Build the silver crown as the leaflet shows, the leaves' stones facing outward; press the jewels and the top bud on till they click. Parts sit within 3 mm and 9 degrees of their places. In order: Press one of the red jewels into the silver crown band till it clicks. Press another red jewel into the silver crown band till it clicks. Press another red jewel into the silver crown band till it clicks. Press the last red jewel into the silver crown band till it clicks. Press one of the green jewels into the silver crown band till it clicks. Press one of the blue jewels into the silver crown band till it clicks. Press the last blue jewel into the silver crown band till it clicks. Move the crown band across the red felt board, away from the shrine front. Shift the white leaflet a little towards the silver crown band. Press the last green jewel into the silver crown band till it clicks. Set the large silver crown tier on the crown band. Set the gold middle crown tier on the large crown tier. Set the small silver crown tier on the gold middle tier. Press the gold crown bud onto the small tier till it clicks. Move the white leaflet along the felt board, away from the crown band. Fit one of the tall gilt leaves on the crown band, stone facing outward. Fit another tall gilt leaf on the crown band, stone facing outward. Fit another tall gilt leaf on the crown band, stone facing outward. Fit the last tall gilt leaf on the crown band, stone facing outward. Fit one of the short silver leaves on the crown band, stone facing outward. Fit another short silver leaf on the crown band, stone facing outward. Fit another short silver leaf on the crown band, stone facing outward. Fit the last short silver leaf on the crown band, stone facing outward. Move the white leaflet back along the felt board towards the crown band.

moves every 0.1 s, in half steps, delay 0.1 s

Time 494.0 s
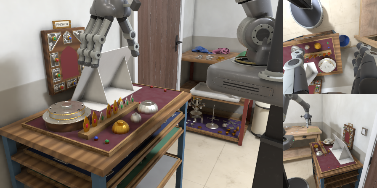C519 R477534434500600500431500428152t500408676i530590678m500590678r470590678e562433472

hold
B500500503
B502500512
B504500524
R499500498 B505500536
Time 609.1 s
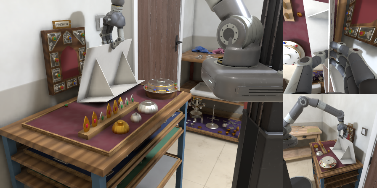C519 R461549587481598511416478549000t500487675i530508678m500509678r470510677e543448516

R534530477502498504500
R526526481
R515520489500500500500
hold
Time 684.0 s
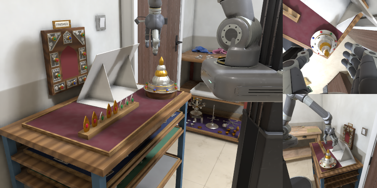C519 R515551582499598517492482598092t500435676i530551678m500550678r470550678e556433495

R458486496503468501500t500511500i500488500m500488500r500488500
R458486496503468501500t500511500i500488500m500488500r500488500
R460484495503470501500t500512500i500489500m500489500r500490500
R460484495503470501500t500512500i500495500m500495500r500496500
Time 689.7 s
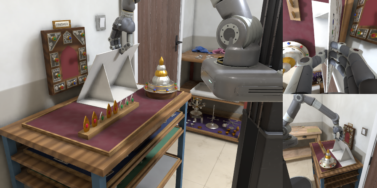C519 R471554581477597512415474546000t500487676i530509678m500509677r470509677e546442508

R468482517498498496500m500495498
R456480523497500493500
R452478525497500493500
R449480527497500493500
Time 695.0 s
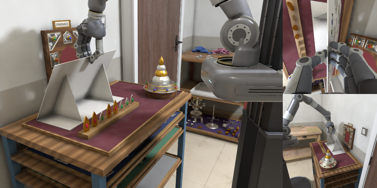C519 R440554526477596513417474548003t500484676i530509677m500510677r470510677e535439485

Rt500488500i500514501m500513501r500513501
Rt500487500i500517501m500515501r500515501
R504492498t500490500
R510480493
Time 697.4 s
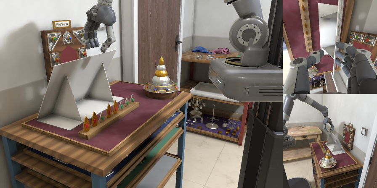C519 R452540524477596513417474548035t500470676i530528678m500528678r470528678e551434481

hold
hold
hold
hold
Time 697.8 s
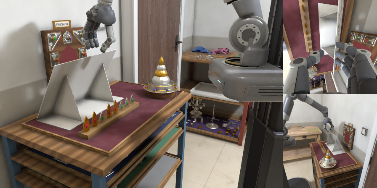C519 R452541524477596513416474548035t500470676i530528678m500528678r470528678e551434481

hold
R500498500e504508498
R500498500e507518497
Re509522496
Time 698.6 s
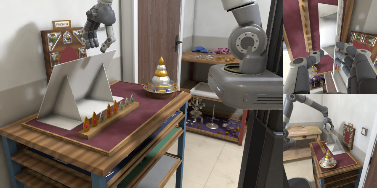C519 R451541524477596513417474548035t500470676i530528678m500528678r470528678e553440480

Re510536498
Re510536498
Re509536496
Re507532497
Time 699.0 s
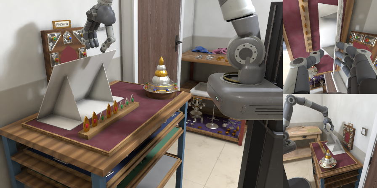C519 R451540524477596513417474548035t500470676i530528678m500528678r470528678e556448479

Re505528497
R500502500e504524498
Re502518499
hold
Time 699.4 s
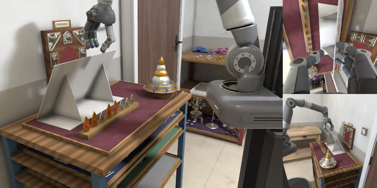C519 R451541524477596513416474548035t500470676i530528678m500528678r470528678e557454479

hold
hold
hold
Rt500514501i500512500m500499500r500512500
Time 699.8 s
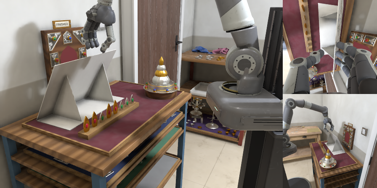C519 R451541524477597513416474548035t500470676i530528678m500528678r470528678e557455478

Rt500515500i500517502r500517502
Rt500516499i500517502r500517502
Rt500511498i500517501m500499500r500517501
Rt500507499i500517500r500517500
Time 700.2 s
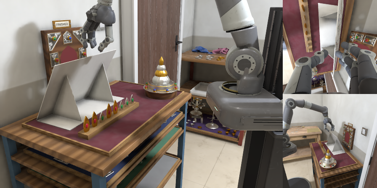C519 R451541524477597513416474548021t500483676i530542680m500527678r470543680e557455478

Ri500517499r500517499
Ri500517499r500517499
Ri500517498r500517498
Ri500517497r500517497
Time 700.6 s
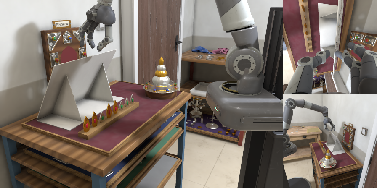C519 R451541524477597513416474548014t500489675i530565680m500527678r470565680e557455478

Ri500517496r500517496
Ri500517495r500517495
Ri500517494r500517494
R504504498i500517493r500517493
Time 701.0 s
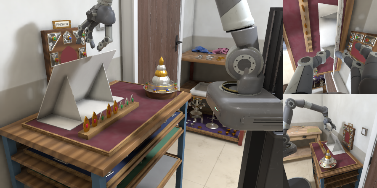C519 R451541524477597513416474548014t500489675i530586675m500527678r470586675e557455478

R515520486502500504500i500513495r500513495
R530538470504500509500i500510496r500510496
R548556453508500512500i500507497r500507497
R560572445509500514500i500506498r500506498
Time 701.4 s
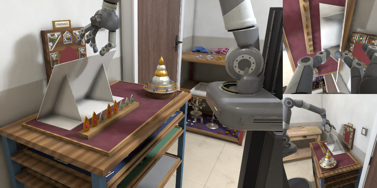C519 R456547519473595515418469548014t500489675i530602669m500527678r470602669e562454476

R563582441510500515500i500505498r500505498
R559588443510500515500i500505498r500505498
R548596453508500512500i500505498r500505498
R534602468506500508500i500505498r500505498
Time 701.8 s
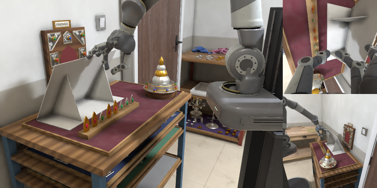C519 R469566507462590522422456545014t500489675i530609666m500527678r470609666e575450470

R518602482i500505498r500505497
R509596491499500503500i500505497r500505497
R503576496i500505497r500505497
R502554499i500505497r500504498
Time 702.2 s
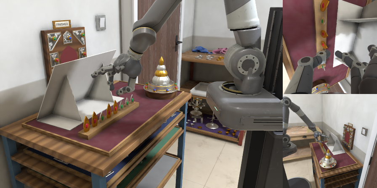C519 R473587503459588523423453544014t500489675i530615663m500526678r470616663e566452471

R503530501i500505497r500504498e476512496
R500510500i500505497r500504497
Ri500505496r500505496
Ri500504496r500505496
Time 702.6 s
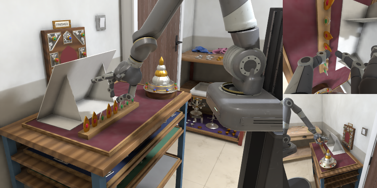C519 R473593503459588523424453544014t500489675i530623659m500526678r470621660e560454470

Ri500503497
Rr500503498
R501504502
R499514503
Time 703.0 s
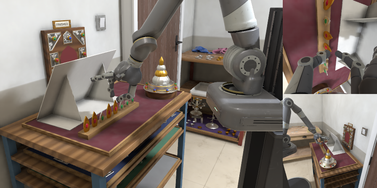C519 R473593503459588524424453544014t500489675i530626655m500526678r470626655e560454470

R498520501
R498522501
R500520500
R500516500
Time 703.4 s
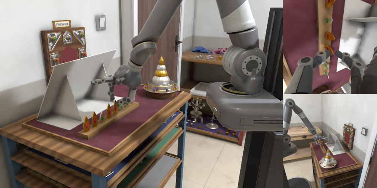C519 R473598503459588523424453544014t500489675i530626655m500526678r470627655e555456468

R500512500
R500508500
R500504500
hold
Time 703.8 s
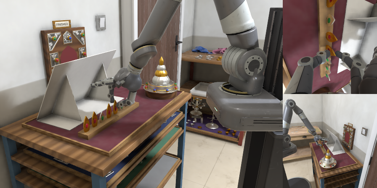C519 R473600503459588523424453544014t500489675i530626655m500526678r470627655e552457464

hold
Rt500514491m500491500
hold
Rt500512493m500492500
Rt500508495m500493500
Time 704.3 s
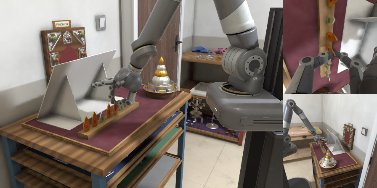C519 R473600503459588524424453544000t500499669i530626655m500521679r470627655e552457464

Rt500508495m500489498
Rt500509496m500488498
Rm500486496
Rt500505499m500484494
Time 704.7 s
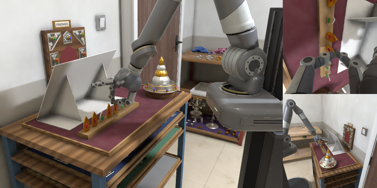C519 R473600503459588524424453544000t500504666i530626655m500522681r470627655e552457464

Rt500502501m500484494
hold
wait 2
R500482500
R501456502
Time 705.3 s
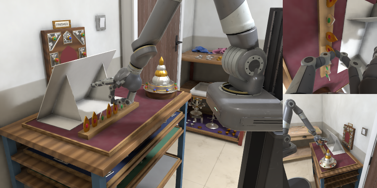C519 R473600503459588524424453544000t500504668i530626655m500522681r470627655e552457464

R502428504e574476535
R503412501e585478515
R512408507499498498500
R526412527499494498500
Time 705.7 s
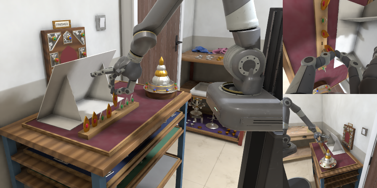C519 R473586504459588524424452544000t500504668i530626655m500522681r470627655e567453471

R541430545500492500500
R554458556500492500500
R560480565500490500500
R564490569500488500500
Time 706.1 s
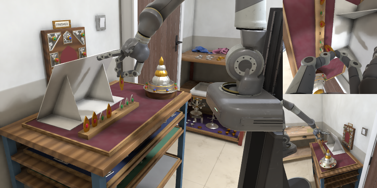C519 R482570512458588522422453540000t500504668i530626655m500522681r470627655e584450469

R568494572500488500500
R571496575502488499500
R573496578502488499500
R576496581502488499500
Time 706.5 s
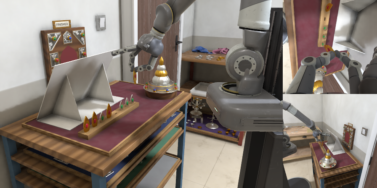C519 R497569528456588518419452533000t500504668i530626655m500522681r470627655e592450469

R580494584502486499500
R583494587499486498500
R584496588499486498500
R582496589502486499500
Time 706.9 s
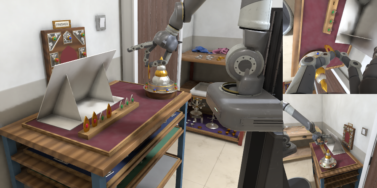C519 R512567544454588514416452526000t500504668i530626655m500522681r470627655e594450472

R582496589502486499500
R584498588502486499500
R582502587502486499500
R576514581500486500500
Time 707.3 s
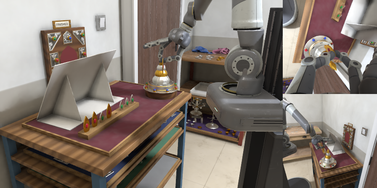C519 R531566564452587509414452517000t500504668i530626655m500522681r470627655e580451480

R559542563500490500500
R538562542502494499500
R518560518
R504544500
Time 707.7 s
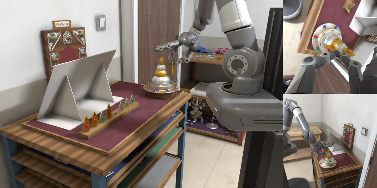C519 R546572580452587505413451509000t500504668i530626655m500522681r470627655e565458498

R500522496
R499506498
hold
hold
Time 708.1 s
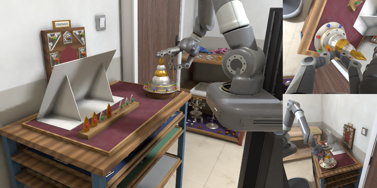C519 R548580581452587505413451508000t500504668i530626655m500522681r470627655e563460501

hold
R500506500499500503500
R501512502
R503512501499500503500
R500510500
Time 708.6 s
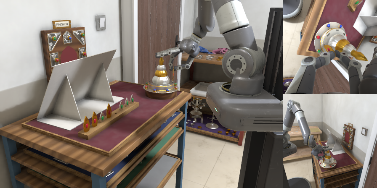C519 R548582581451587505413451508000t500504668i530626655m500522681r470627655e562461503

R500510500
R500512500
R500512500
R500512500
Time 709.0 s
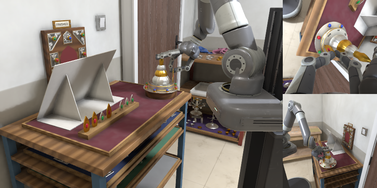C519 R548584582450586504414450508000t500504668i530626655m500522681r470627655e562462505

R502512499
R502510499
hold
hold
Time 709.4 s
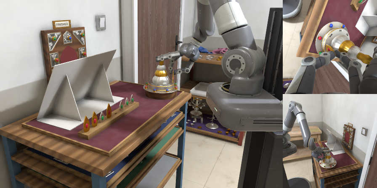C519 R548587582450587504414450508000t500504668i530626655m500522681r470627655e561463506

hold
Rt500490506m500503500
Rt500482509m500505500
Rt500475511m500505500
Rt500482507
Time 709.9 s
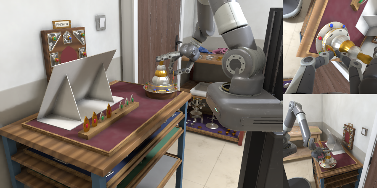C519 R548587581450586504414450508004t500497672i530626655m500524681r470627655e561463506

Rt500497501m500501499
Rt500505497m500499498
Rt500507497m500499498
hold
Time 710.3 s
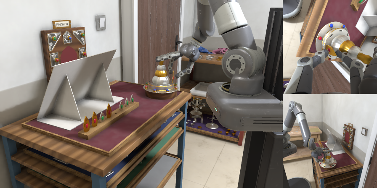C519 R548587581450587504414450508018t500485677i530626655m500527680r470627655e561463506

Rt500502499
hold
hold
R500474500
R496444497
